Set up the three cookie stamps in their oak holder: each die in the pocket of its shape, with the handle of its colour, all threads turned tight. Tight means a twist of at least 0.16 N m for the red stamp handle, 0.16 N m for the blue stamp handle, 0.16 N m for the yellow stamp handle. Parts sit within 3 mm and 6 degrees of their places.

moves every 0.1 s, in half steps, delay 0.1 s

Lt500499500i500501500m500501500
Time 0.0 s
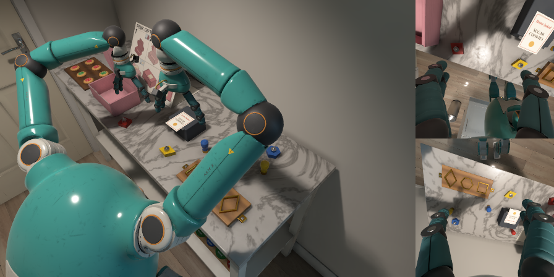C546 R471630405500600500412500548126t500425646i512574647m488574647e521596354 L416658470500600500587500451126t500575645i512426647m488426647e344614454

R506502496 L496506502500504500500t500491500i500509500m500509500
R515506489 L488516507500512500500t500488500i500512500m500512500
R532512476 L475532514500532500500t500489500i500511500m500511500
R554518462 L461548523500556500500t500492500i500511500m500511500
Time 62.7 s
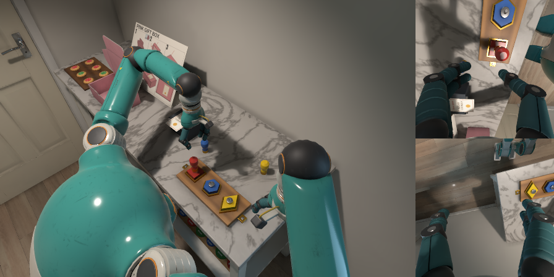C546 R531642319500600500447500585126t500425646i512574647m488574647e527618253 L479673419500600500438500422049t500534645i512468647m488467646e428623473

L506512530502396500500e480498503
L506514528502396502500e484494501
L508516528500394502500
L508516528500394500500
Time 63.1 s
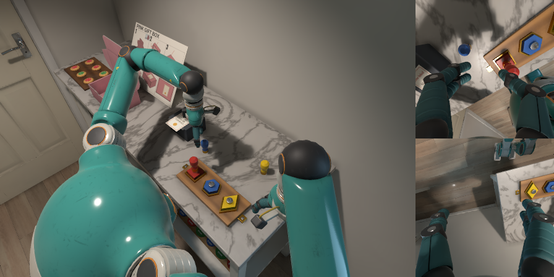C546 R531642319500600500447500585126t500425646i512574647m488574647e527618253 L481676425500600500513500401049t500534645i512468647m488467646e424622473

L508520530502394500500
L508522532502396500500e490500501
L510522531500398500500e488498501
L510522531500408500500
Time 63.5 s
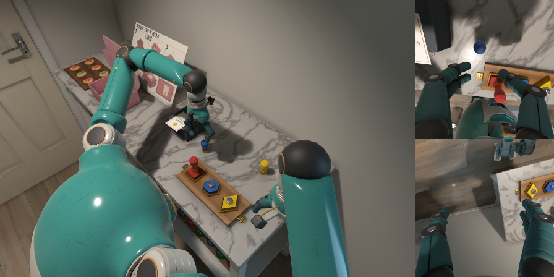C546 R531642319500600500447500585126t500425646i512574647m488574647e527618253 L483680432500600500580500440049t500534645i512468647m488467646e421623474

L510522529500422500500
L508520524500444500500
L505514516500466500500
L501506508500486500500
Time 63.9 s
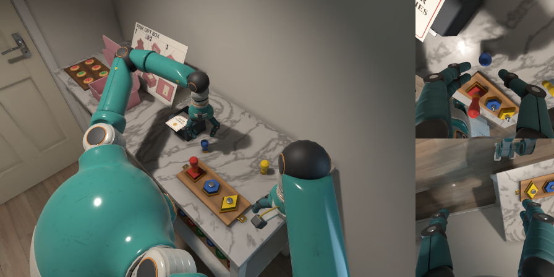C546 R531642319500600500447500585126t500425646i512574647m488574647e527618253 L485685438500600499600500495049t500534645i512468647m488467646e420624475

L500502502502496500500
L500500500
hold
L500500500
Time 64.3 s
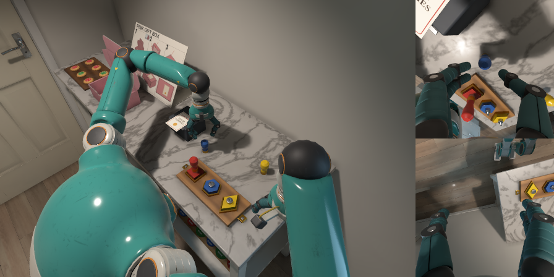C546 R531642319500600500447500585126t500425646i512574647m488574647e527618253 L485686439500600500600500502049t500534645i512468647m488467646e420624475

L502510500
L502522500t500497500i500504500m500503500
L502540500t500496500i500505500m500504500
L500552500500500502500t500496500i500505500
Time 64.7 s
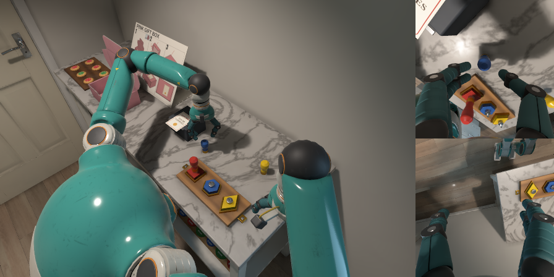C546 R531642319500600500447500585126t500425646i512574647m488574647e527618253 L485688439501600500600499502048t500533645i512468647m488468646e420625475

L500546500t500496500m500504500
L500530500t500498500m500501500e504506502
L500514500t500493499i500506499m500505500e500498500
Lt500498500i500502500m500501500
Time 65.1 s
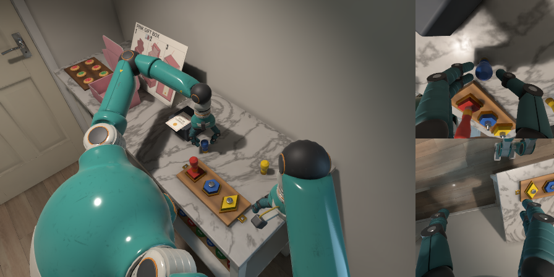C546 R531642319500600500447500585126t500425646i512574647m488574647e527618253 L486697439499600500600501502039t500528645i512473647m488472646e422628476

Lt500493499i500505499m500505500
Lt500498501i500503501m500503501
Lt500497501i500504501m500504501
Lt500497501i500504501m500504501
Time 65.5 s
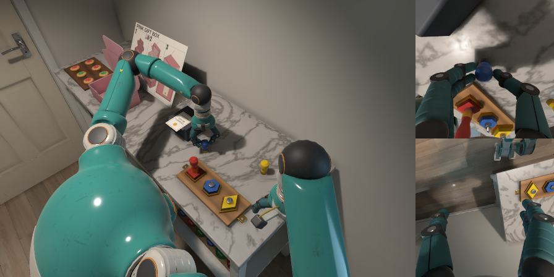C546 R531642319500600500447500585126t500425646i512574647m488574647e527618253 L486698439500600500600500502029t500523645i512478647m488476647e422628476

Lt500495500i500506500m500505500
Lt500500499i500501500m500506500
Lt500501499i500501499m500503499
Lt500492498i500507498m500505498
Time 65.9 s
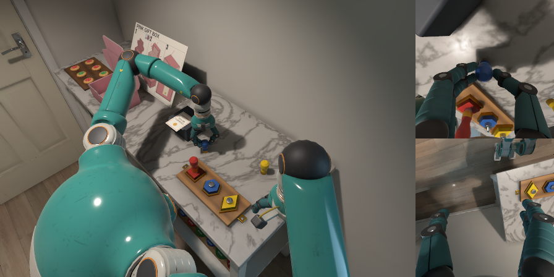C546 R531642319500600500447500585126t500425646i512574647m488574647e527618253 L486697439500600500600500502025t500522646i512480647m488480647e422628476

Lt500485496i500511497m500508497
Li500510497
Lm500508497
hold
Lm500509497
hold
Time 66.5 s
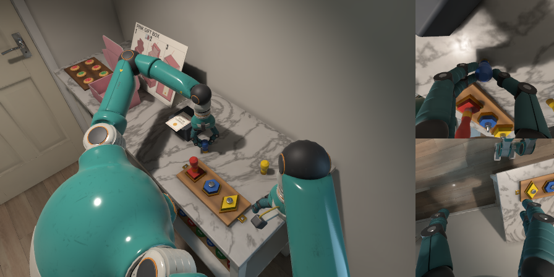C546 R531642319500600500447500585126t500425646i512574647m488574647e526618252 L486697439500600500600500502022t500520645i512481647m488481647e422628476

L500498500
L500486498
L503470492500494500500
L510452473500472500500
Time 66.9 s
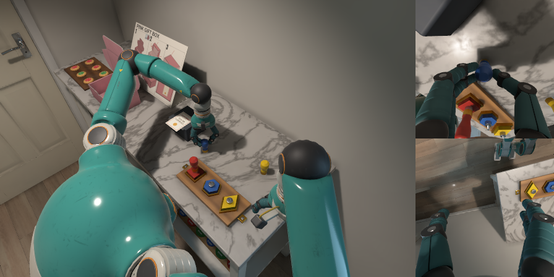C546 R531642319500600500447500585126t500425646i512574647m488574647e527618253 L486695439500600500600500503022t500520645i512481647m488481647e422627475

L517438451500446500500
L521436432500420500500t500487495i500511496e544458473
L523444422500402502500t500486495i500512496m500510497e552450464
L521458418500396502500t500484494i500513495m500512496e553452460
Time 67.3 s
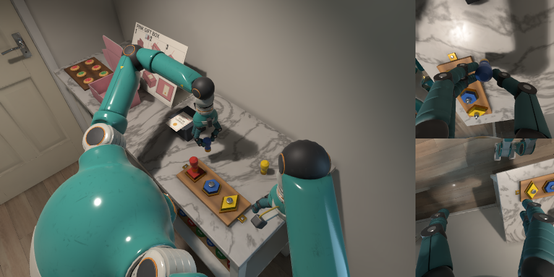C546 R531642319500600500447500585126t500425646i512574647m488574647e527618253 L489683427500600500588500548022t500520645i512481647m488481647e428621472

L516470417500396500500i500514495e549454459
L510480415500396500500e547456455
L506488411500396500500t500483493e547456449
L502498412500404500500e545458447
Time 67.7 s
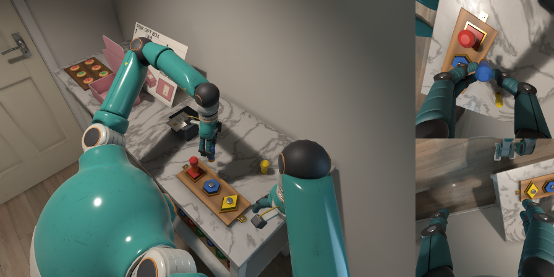C546 R531642319500600500447500585126t500425646i512574647m488574647e527618253 L492677408500600500528500596022t500520645i512482647m488481647e439610462

L496504416500416500500e541462447
L494508436498440500500e529472456
L495508458498466500500
L497504478498484500500
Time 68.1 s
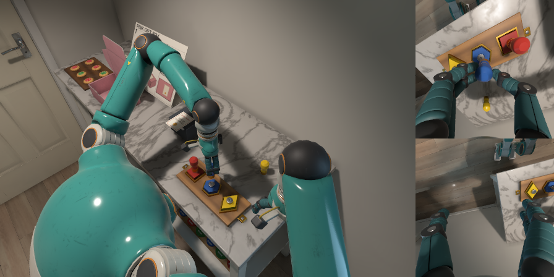C546 R531642319500600500447500585126t500425646i512574647m488574647e526618252 L491678392500600500474500597022t500520645i512481647m488481647e448602451

hold
hold
L502510502500500500500
L504520504
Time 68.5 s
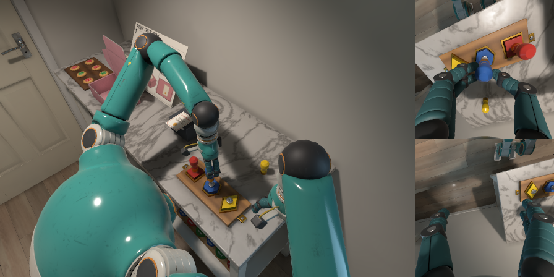C546 R531642319500600500447500585126t500425646i512574647m488574647e526618252 L491678390500600499470501595022t500520645i512481647m488481647e449601449

L502522502
L502518500
L500516500
L500514500
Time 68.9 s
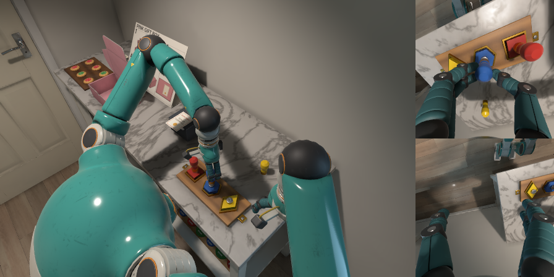C546 R531642319500600500447500585126t500425646i512574647m488574647e526618252 L492683390500600500470500595022t500520645i512481647m488481647e451603449

L500512500
L500510500
L500508500500502500500
L500504500500506500500
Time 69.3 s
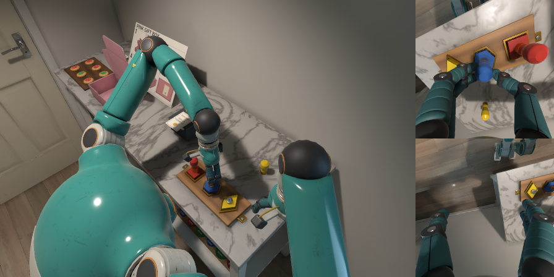C546 R531642319500600500447500585126t500425646i512574647m488574647e526618252 L492685390500600500470500595022t500520645i512482647m488481647e452604449

L500504502500516500500
L502504502500532500500
L502504502500566500500
L502504500500598500500
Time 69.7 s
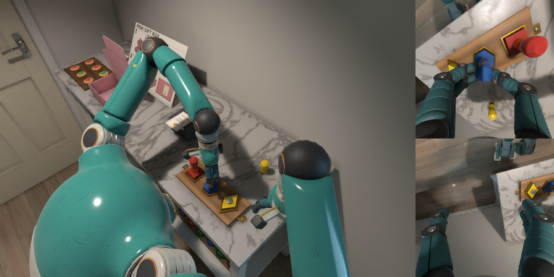C546 R531642319500600500447500585126t500425646i512574647m488574647e526618252 L492685390500600500489500599022t500520645i512482647m488481646e452605450

L502504500500612500500e513528511
L502504500500616498500
L502504500500616498500
L500504500500616500500
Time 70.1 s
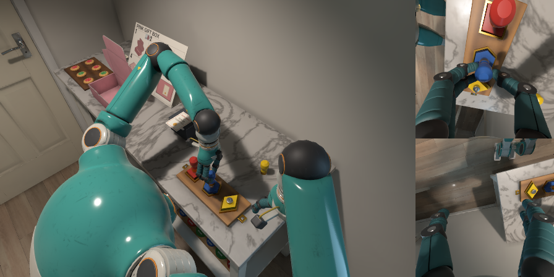C546 R531642319500600500447500585126t500425646i512574647m488574647e527618253 L492685390500600500566500575022t500520645i512482647m488481646e454611453

L500504500500616500500e511524507
L500504500500614500500
L500504498500614500500
L500504500500616500500
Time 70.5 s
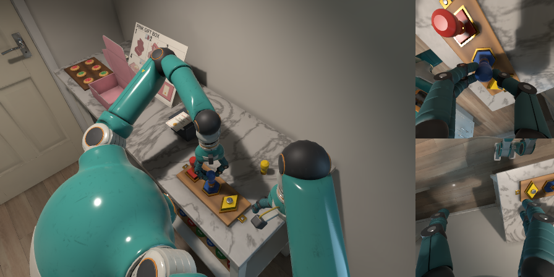C546 R531642319500600500447500585126t500425646i512574647m488574647e527618253 L492685390500600500600500499022t500520645i512482647m488481646e456617455

L498504500500616500500e510526505
L498504500500616498500
L498504500498616498500
L498504500500616500500e509528507
